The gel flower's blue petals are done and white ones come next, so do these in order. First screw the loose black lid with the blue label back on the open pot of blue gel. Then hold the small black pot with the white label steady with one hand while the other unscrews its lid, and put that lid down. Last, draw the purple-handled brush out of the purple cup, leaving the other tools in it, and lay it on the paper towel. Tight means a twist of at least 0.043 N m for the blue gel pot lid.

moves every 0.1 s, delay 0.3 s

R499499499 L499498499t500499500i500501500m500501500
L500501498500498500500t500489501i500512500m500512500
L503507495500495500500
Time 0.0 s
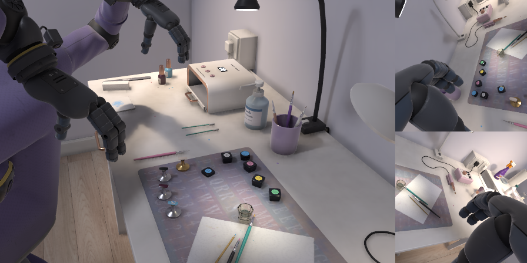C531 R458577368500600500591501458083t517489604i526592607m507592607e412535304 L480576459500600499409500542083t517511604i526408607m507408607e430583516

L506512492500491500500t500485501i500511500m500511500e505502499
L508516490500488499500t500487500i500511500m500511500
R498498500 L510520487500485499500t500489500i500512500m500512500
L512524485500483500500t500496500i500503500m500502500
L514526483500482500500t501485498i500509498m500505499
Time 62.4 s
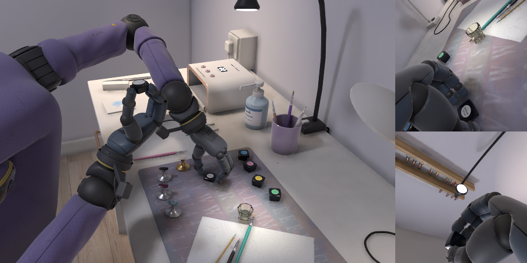C531 R475570394500400500571500571017t516524605i526557606m507557606e422617315 L508640428500600500409499542036t517486605i526434607m507434607e454578504

L498473500
L496464497
L492457493
L488452489500501500500
L487450486500502500500
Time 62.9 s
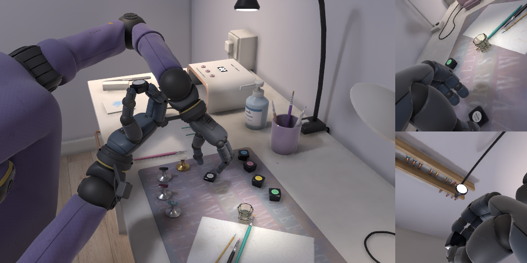C531 R475570394500400500571500571017t516524605i526557606m507557606e422617315 L507631427500600500409500542036t517486605i526434607m507434607e452577505

L489449483500504499500
Rt502517495 L492449481500507499500e509474487
L495449479500510500500e511473483
L498450477500512501500e512472480
L497451477500513500500
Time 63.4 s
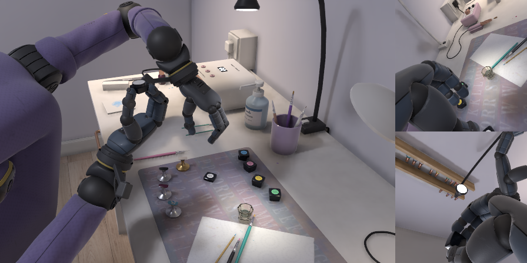C531 R475570394500400500571500571017t516524605i526557606m507557606e422617315 L502605420501600500411501546036t517486605i526434607m507434607e454569503

L494451478500513500500
L487453481500510500500
L479455485500506499500
L471457488500504499500
L465460489500503500500
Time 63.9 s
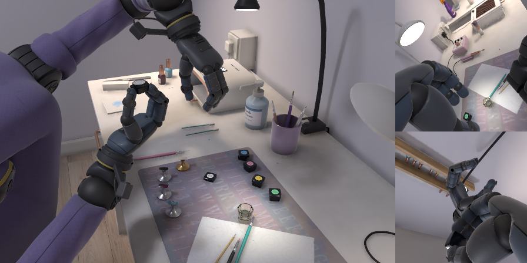C531 R475570394500400500571500571017t517524605i526557606m507557606e422617315 L501578408500600500424500565036t517486605i526434607m507434607e458554494

L465469488500502500500e496483490
L467479485500502500500
L472492483
L478501482
L485504486
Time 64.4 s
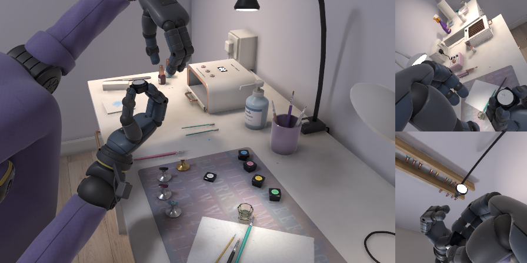C531 R475570394500400500571500571017t517524605i526557606m507557606e422617315 L484558401501600500429501570036t517486605i526434607m507434607e455542488

L490503490
L494501495
hold
hold
L499502500
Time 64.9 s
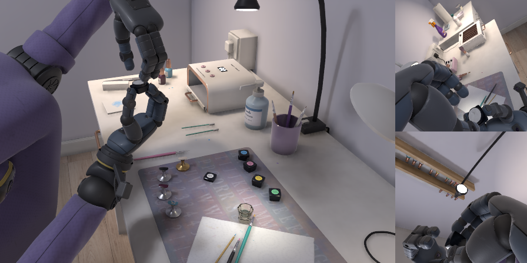C531 R475570394500400500571500571017t517524605i526557606m507557606e422617315 L476559394500600500429501571036t517486605i526434607m507434607e454536483

L498505500
L498508499
L498509499501500500500
L498508500
L498507500
L499505500
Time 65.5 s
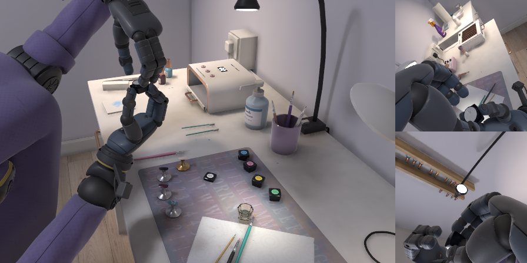C531 R475570394500400500571500571017t517524605i526557606m507557606e422617315 L476561394500600499429501570036t517486605i526434607m507434607e455537484

L499503499
hold
L498500499
hold
hold
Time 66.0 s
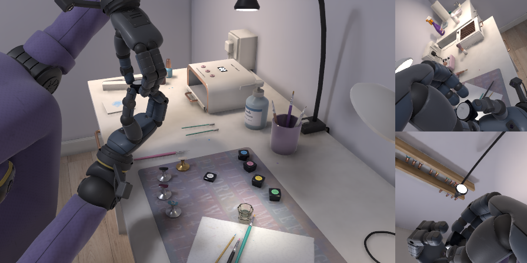C531 R475570394500400500571500571017t517524605i526557606m507557606e422617315 L476565394500600500429500570036t517486605i526434607m507434607e455538484

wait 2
Lt500495500i500505500m500505500
hold
Lt500495500i500505500m500505500
Lt500496500i500505500m500505500
Lt500497500i500505500m500505500
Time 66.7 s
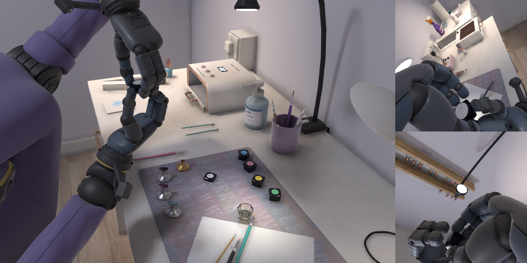C531 R475570394500400500571500571017t517524605i526557606m507557606e422617315 L475566394500600500429500570031t517484605i526437607m507437607e455538484

Lt500501500i500501500m500501500
Lt500498499i500501499
hold
Lt500496499i500503499m500502499
hold
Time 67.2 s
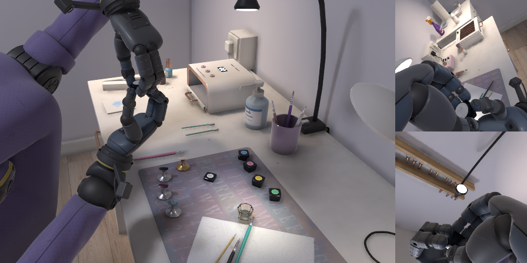C531 R475570394500400500571500571017t517524605i526557606m507557606e422617315 L475566394500600500429500570024t517481606i526442607m507442607e455538484

Lt500497500
Lm500501500
hold
Rt501509498i500494498m500497499
Rt499500500i500499500m500499500
Rt500498500i500502500m500502500
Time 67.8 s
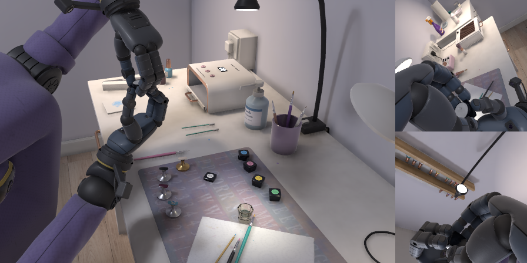C531 R475570394500400500571500571017t517524605i526557606m507557606e422617315 L475566394500600500429500570022t517480605i526442606m507442606e455538484

Rt500496500i500504500m500504500
Rt500491500i500509500m500509500
Ri500509500m500508500
Ri500505500
Rt500498500
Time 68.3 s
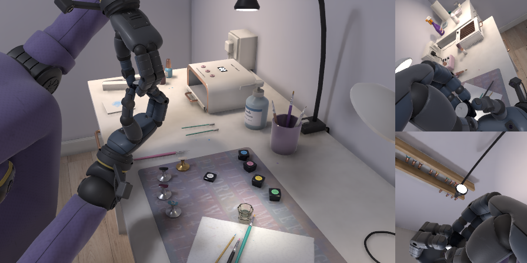C531 R475570394500400500571500571023t517521605i526559606m507559606e422617315 L475566394500600500429500570022t517480605i526442606m507442606e455538484

hold
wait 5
R498502499
R498506499
R498512498
R498517496
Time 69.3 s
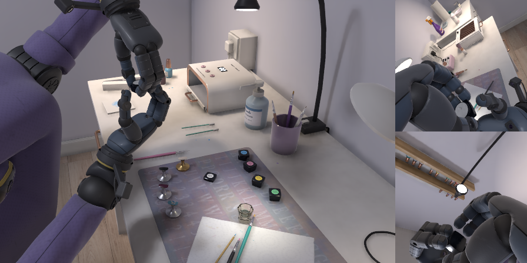C531 R475570394500400500571500571038t516513605i526567606m507567606e422617315 L475566394500600500429500570022t517480605i526442606m507442606e455538484

R496516486500503500500 L501498502
R492508470500507500500 L504498506
R489501458500510500500 L508500511e504512508
R488499452500511500500 L512503516500501500500
R488499451500511499500 L516511520500503500500
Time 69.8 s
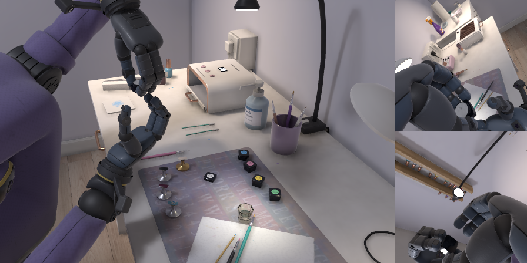C531 R474577392500400500572500570038t516513605i526567606m507567606e420621313 L476566394500600500429500571022t517480605i526442606m507442606e455538485

R488499451500510499500e480503464 L518522523500506500500
R489499452501510499500e480501465 L519530525500509500500
R489499454501510499500e479501469 L520534525500510500500
R490499460500509500500e480501474 L521535525500510500500
R491498467500508500500e483499479 L521535526500510500500
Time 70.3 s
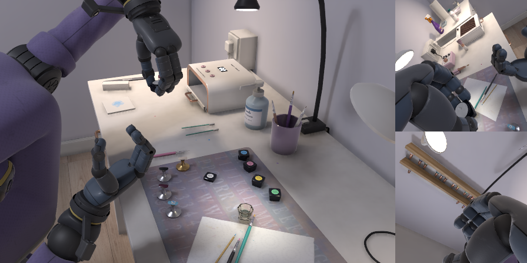C531 R469578367500400501584501554038t516513605i526567606m507567606e410625293 L484571404500600500433500574022t517480605i526442606m507442606e456549493

R493498476500506499500 L520535526500510500500
R495499484501503499500 L521535526500510500500
R497499491501502500500 L521535526500510500500
R498499496 L521535526500510499500
L521535526500510499500
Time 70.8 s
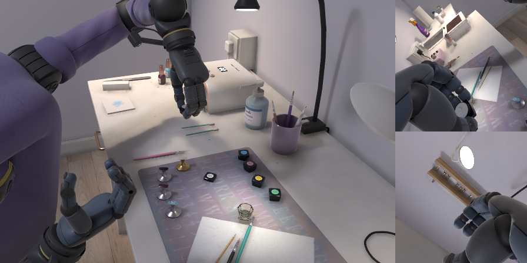C531 R464578347500400501591500540038t516513605i526567606m507567606e400625280 L495592418499600500448500585022t517480605i526442606m507442606e453568503

L521535525500510500500
L521535525500510500500
L521535526500510499500
L519534524500510499500
L517532521500509499500
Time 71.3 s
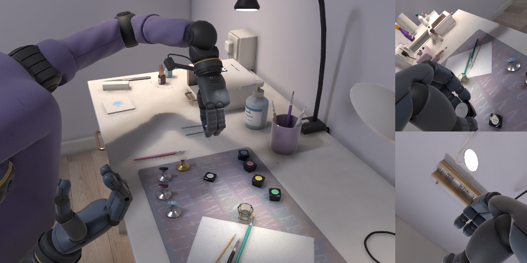C531 R464578344500400500592500539038t516513605i526567606m507567606e399625279 L508612433499600499464500593022t517480605i526442606m507442606e450577507

L513529515501506500500
L506526508501503500500
L501520502
L499513500500500499500
L499506499
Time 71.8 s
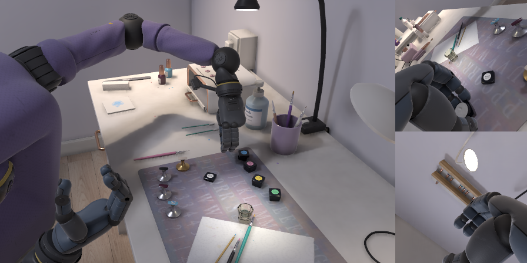C531 R464578345500400500592500539038t516513605i526567606m507567606e399625279 L518631445499600500480500598022t517480605i526442606m507442606e453577504

hold
hold
hold
hold
L498498500
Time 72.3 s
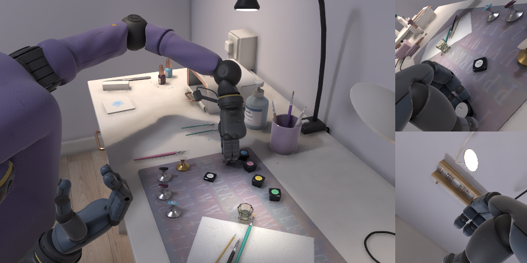C531 R464578344500400500592500539038t516513605i526567606m507567606e399625279 L519639446500600500481500598022t517480605i526442606m507442606e454578503

L498500500
L499501500
L499502499
L498502499
L498502500
L499502500
L499501500
L498498500
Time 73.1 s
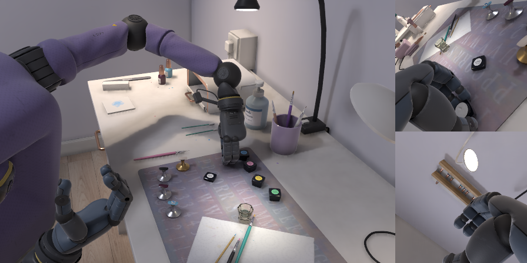C531 R464578344500400500592500539038t516513605i526567606m507567606e399625279 L518640446500600500481500598022t517480605i526442606m507442606e455578503

hold
hold
hold
hold
hold
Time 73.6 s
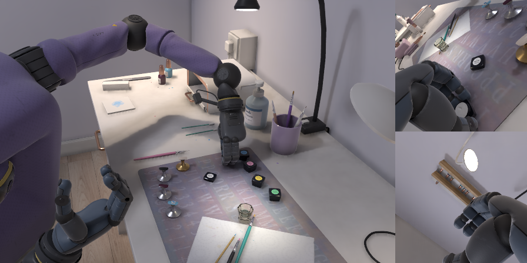C531 R464579344500400500592500539038t516513605i526567606m507567606e399625279 L518641446500600500481500598022t517480605i526442606m507442606e455578503

Lt500498500i500501500
Lt500499500i500499500m500499500
Lt500502500i500498500m500498500
Lt500503500i500497500m500497500
Li500498500m500498500
hold
L499495500
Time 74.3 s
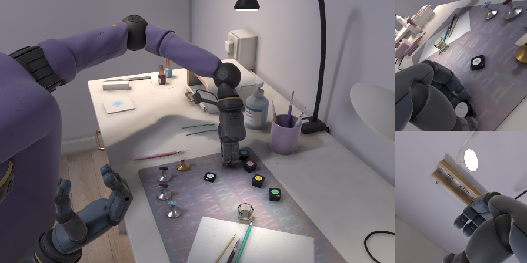C531 R464578344500400500592500539038t516513605i526567606m507567606e399625279 L518641446500600500481500598024t517481605i526441606m507441606e455578503

L499491500t500501500
L499484500t500499500i500499500m500499500
L499477500t500499500
L502471501501498497500i500499500m500499500
L505468503503495492500
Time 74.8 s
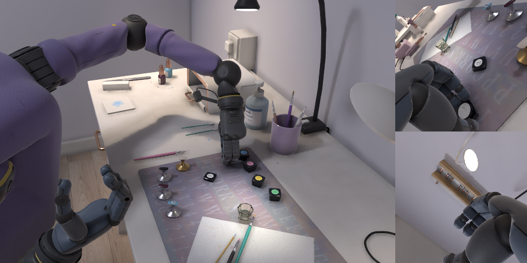C531 R464578344500400500592500539038t516513605i526567606m507567606e399625279 L518639446500600500481500598028t517483605i526439606m507439606e454578503

L508466505505492488500
L510465505505490487500
L511465506505489486500
L512465506506490486500
L513468506506490486500
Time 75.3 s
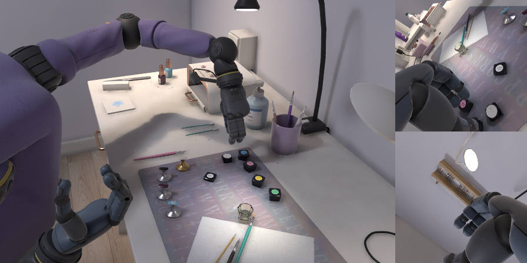C531 R464578344500400500592500539038t516513605i526567606m507567606e399625279 L522623448512599506472498596028t517482605i526438607m507438607e451578506

L515471506505490486500
L517476508505490485500
L519480509506490485500
L521483510506490486500
L521484509505490486500
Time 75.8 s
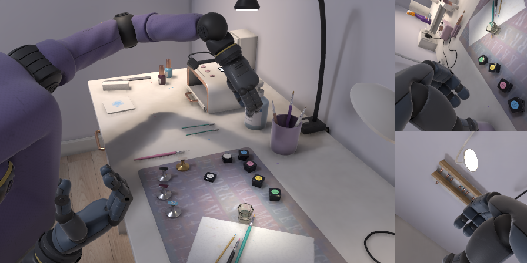C531 R464578344500400500592500539038t516513605i526567606m507567606e399625279 L531606452535592520453499588028t517482605i526438607m507438607e448578507

L521486510505490486500
L522491510506490486500
L522501510506490486500
L522511510505490486500
L519518510504493489500
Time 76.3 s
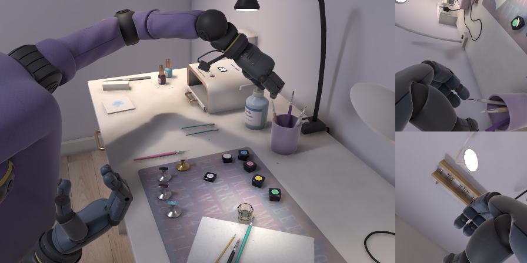C531 R464578345500400500592500539038t516513605i526567606m507567606e399625279 L544598458552577537438505578028t517482605i526438607m507438607e450575506

L515519509502497494500
L510515507
L505510505500499499500
L502505503
hold
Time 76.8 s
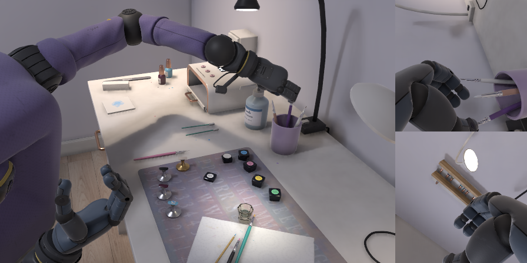C531 R464578345500400500592500539038t516513605i526567606m507567606e399625279 L555606464559564549430511570028t517482605i526438607m507438607e453574504

hold
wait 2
L501500502t500499500i500501500m500501500
L503502505t500492499i500505499m500503500
L504504507t500497500i500503500
L505504508501500500500t501490498i500507498m500504499
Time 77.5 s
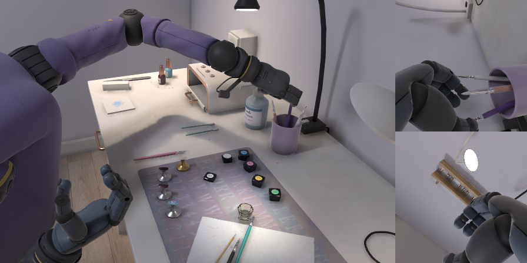C531 R464578344500400500592500539038t516513605i526567606m507567606e399625279 L556608465559563549430512570028t517482605i526438607m507438607e454574504

L504503507t500501500i500501500m500500501e504501497
L504502506t500492498i500506498m500503499e503502498
L503502505t499504501i500499501m500499501
L502500504
L500499502
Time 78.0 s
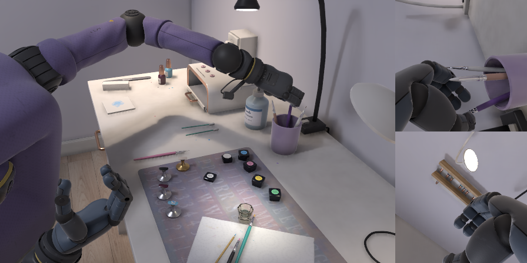C531 R464579344500400500592500539038t516513605i526567606m507567606e399626279 L559611469559563550430511570017t517475605i526443606m507443606e454575503

hold
Li500499500m500499500
hold
Lt500495500i500506500m500506500
Li500506500m500506500
Li500506500m500506500
Lt500496500i500506500m500506500
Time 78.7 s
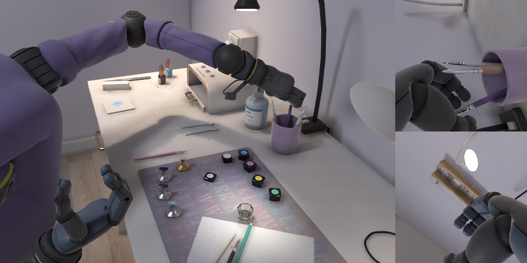C531 R464578344500400500592500539038t516513605i526567606m507567606e399626278 L560612470559563550430511570020t516478605i526442607m507442607e455575503

Lt500496500i500506500m500506500
Lt500496500i500506500m500506500
Lt500496500i500505500m500505500
Lt500498499i500502499m500501499
Lt501495498i500502498m500501499
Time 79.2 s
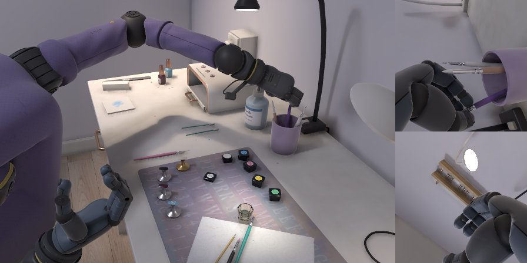C531 R464578344500400500592500539038t516513605i526567606m507567606e399626278 L560612470559563550430511570004t517471606i526452607m507452607e455575503

hold
Lt501494499i500504498m500503499
Li500505498
hold
hold
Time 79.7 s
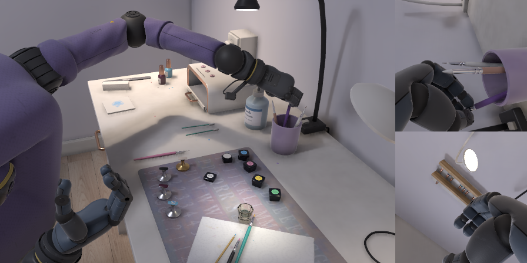C531 R464578344500400500592500539038t516513605i526567606m507567606e399626278 L560612470559563550430511570001t517470605i526453607m507453607e455575503

hold
L498493500
L498488501
L499482501
L499477501
